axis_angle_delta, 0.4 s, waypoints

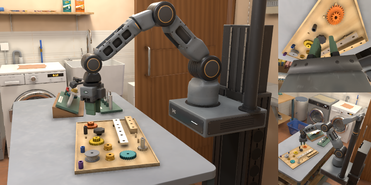R 566 -9 98, 0 -1 -100, -68 -73 0, 27. Base. Camera 804 1060 439, -36 -90 -24, -93 38 0

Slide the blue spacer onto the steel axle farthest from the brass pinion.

position: 6.9 14.5 -2.9; rotation: 0.04 0.02 -1.00 6.6
base: 0.0 0.0 0.0
